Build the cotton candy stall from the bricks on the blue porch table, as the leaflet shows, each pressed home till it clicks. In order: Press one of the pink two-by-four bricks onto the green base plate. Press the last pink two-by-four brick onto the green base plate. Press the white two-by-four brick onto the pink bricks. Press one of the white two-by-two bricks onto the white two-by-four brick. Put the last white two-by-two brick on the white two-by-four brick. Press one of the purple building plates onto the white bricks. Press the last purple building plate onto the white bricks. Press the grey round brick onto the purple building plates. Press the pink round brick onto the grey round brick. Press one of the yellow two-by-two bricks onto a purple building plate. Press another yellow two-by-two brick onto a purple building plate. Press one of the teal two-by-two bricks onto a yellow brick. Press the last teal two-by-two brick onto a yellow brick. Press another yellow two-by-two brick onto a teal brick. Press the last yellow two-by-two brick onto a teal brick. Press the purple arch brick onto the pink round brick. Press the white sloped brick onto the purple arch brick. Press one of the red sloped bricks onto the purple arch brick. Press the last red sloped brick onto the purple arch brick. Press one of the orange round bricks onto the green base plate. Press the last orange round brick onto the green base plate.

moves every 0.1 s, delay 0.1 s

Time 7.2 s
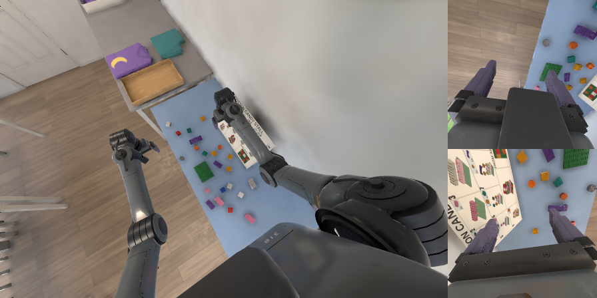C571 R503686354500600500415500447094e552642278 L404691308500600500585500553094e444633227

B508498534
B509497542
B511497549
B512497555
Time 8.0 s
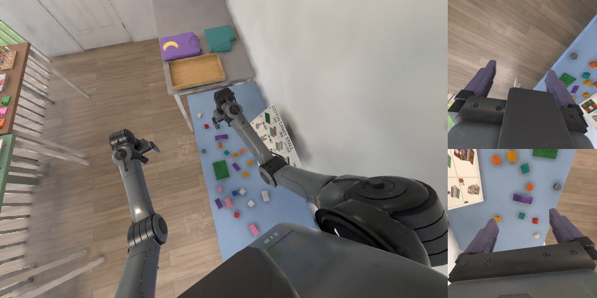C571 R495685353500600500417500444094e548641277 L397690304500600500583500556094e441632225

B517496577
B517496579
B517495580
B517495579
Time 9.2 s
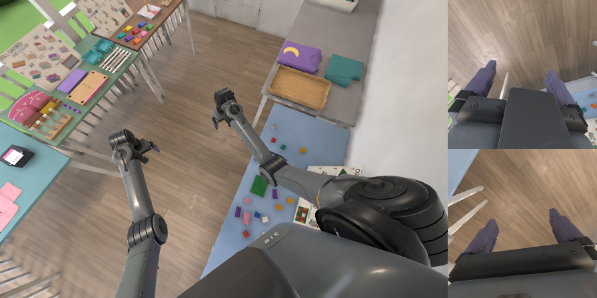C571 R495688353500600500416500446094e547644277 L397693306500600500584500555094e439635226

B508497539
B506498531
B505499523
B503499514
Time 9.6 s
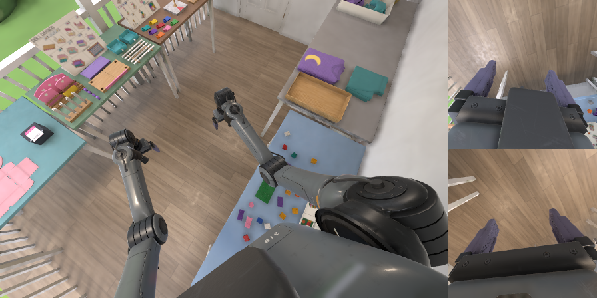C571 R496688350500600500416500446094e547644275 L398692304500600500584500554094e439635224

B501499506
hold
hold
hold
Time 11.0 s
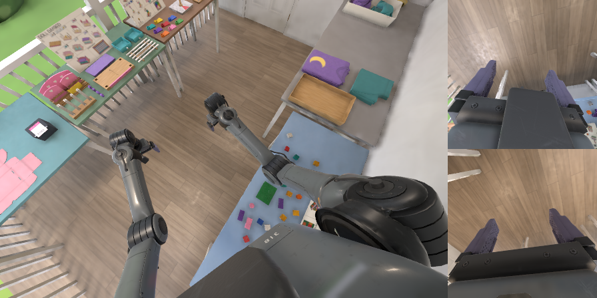C571 R490684348505599516430515431094e550644276 L399692305500600500584500554094e439635224

R476500476510478495500
R475504468510476495500
R476509460509475495500
R479513452507473495500
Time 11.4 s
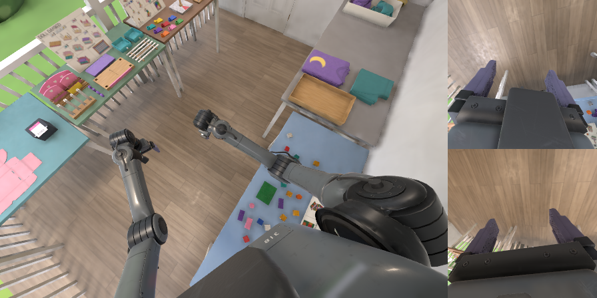C571 R480684338504594533458532415094e557644278 L399692305500600500584500554094e439635224

R484518444505471494500
R490524435504471494500
R499528428502471494500
R509530423499470494500
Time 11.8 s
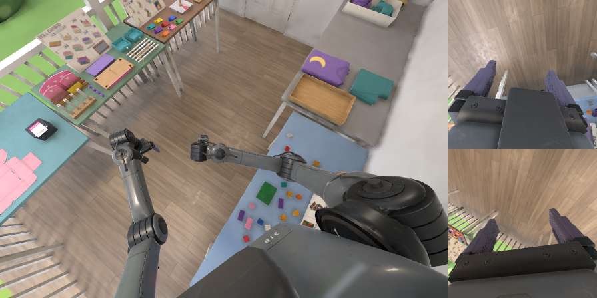C571 R472692313496590542500542409094e564644279 L399692305500600500584500554094e439635224

R518532420497470493500
R528532418496471493500e518499500
R538530419494473493500e518498500
R546527423492475492500
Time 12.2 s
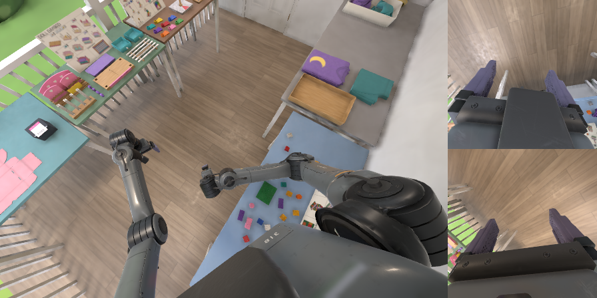C571 R480706277487592536545538419094e573644280 L399692305500600500584500554094e439635224

R552523425491476491500
R556518431491478492500
R557513438491481492500
R555509446491483492500e515498497
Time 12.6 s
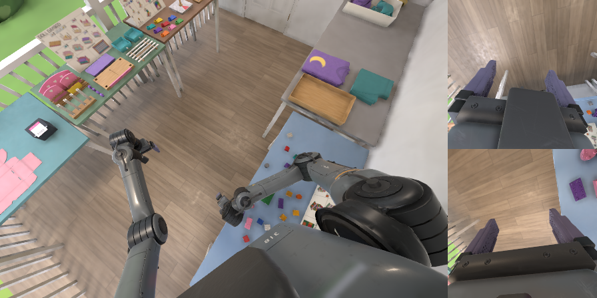C571 R503716243488597520575522438094e582642280 L399692305500600500584500554094e439635224

R551505452491486493500
R546502462492488494500
R540500469493490495500
R530499478495493496500
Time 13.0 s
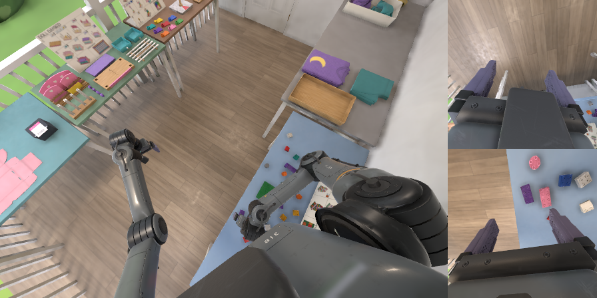C571 R527719222495600506589507456094e588641280 L399692305500600500584500554094e439635224

R519499485497496497500
R511500492498498498500
R504500498
hold
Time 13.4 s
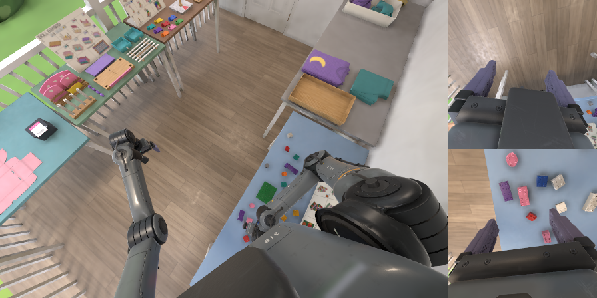C571 R537718215500600500593500462094e591640280 L399692305500600500584500554094e439635224

hold
hold
R500501500 L500501500
R500506500e496507501 L500506500e500506500
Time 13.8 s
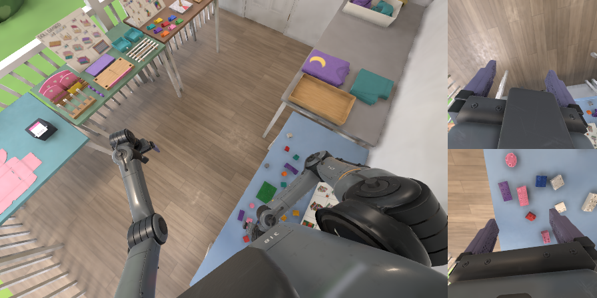C571 R537718215500600500593500462094e591640279 L399692305500600500584500554094e439635224

R499514500e497515500 L500514500e500514500
R499521500e498520501 L500521500e500519500
R501525500e495520503 L500525500e500520500
R500524501e495520503 L500524500e500520500
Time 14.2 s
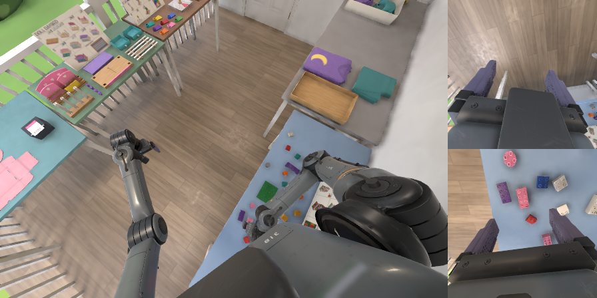C571 R545719217500600500593500462094e598639282 L407693308500600500585500553094e447633226

R500521500e499520500 L500520500e500520500
R500519499e501520499 L500519500e500520500
R500519500e501520499 L500519500e500520500
R500515501e505520497 L500515500e500520500
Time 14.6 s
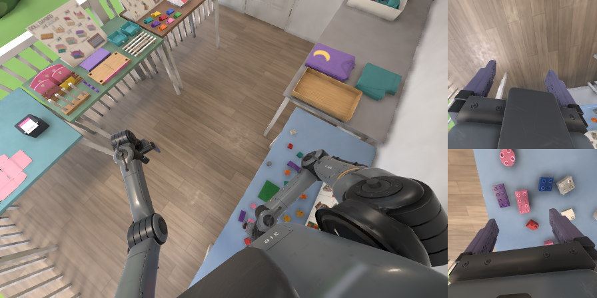C571 R536719217500600500592500462094e588638283 L399693308500600500585500553094e438632227

R500507500e507514495 L500507500e500514500
hold
hold
hold
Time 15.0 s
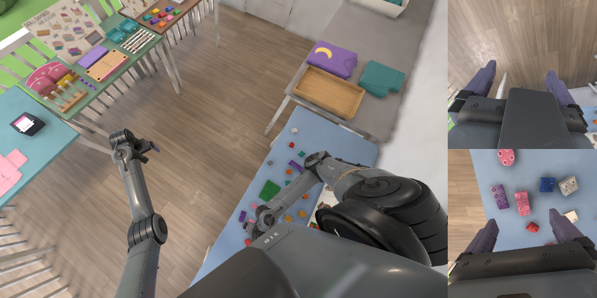C571 R535715220500600500592500462094e590638284 L398690311500600500585500553094e438632230

hold
R501513499500501500460
R501525500500501500460
R500527501500501500460
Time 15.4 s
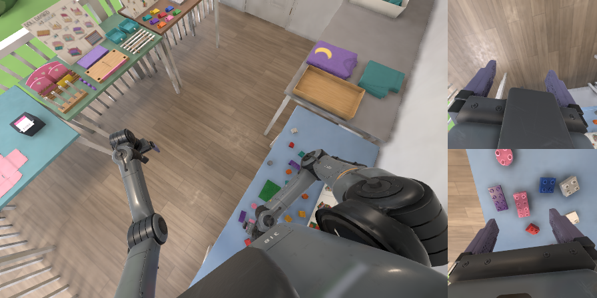C571 R536720220500600500592500461094e587638286 L398690311500600500585500553094e438632230

R502523500500501500500
R502513500
R500504500500500500460
hold
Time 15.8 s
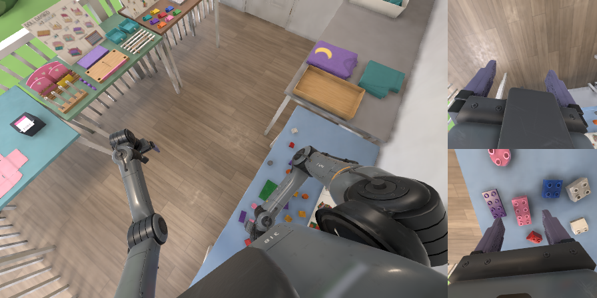C571 R536728220500600500592500460063e580638289 L398690311500600500585500553094e438632230

hold
hold
hold
hold
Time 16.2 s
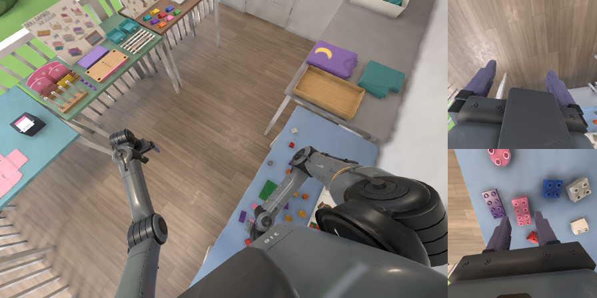C571 R536728220500600500592500460044e580638289 L398690311500600500585500553094e438632230

R500509500500499500500
R499518499500498500500
R498521499500498500500
R500521499
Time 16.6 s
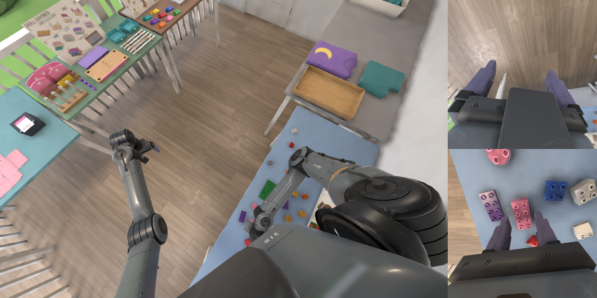C571 R536733220500600500592500462044e577639289 L398690311500600500585500553094e438632230

R501517499
R500512500
R500506500
hold
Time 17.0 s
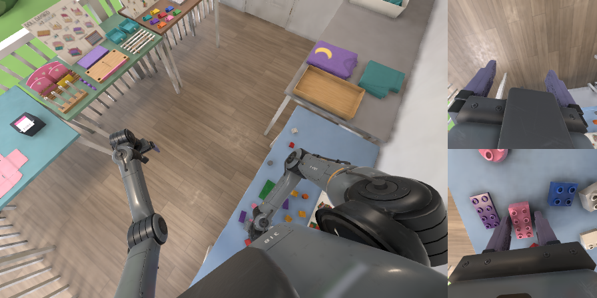C571 R536740219500600500593500462044e573640287 L398690311500600500585500553094e438632230

hold
R500500500500500500460
R500500500500500500460
R500500500500500500460
hold
R500500500500500500466
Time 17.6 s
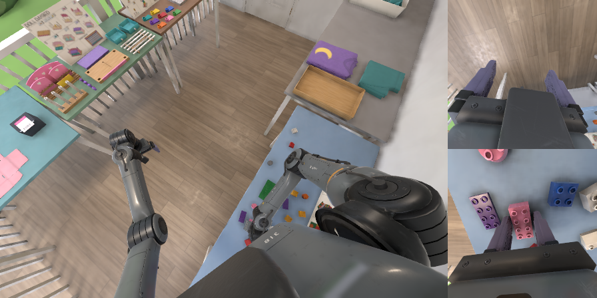C571 R536740219500600500593500462034e573640287 L398690311500600500585500553094e438632230

hold
R500494500
R500485500
R501479502
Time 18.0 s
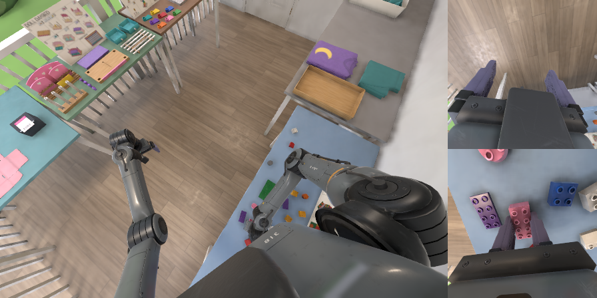C571 R536739219500600500593500462030e573640288 L398690311500600500585500553094e438632230

R503477505500501500500
R508480512500502500500
R514487522500503500500
R519493532500504500500e514478527
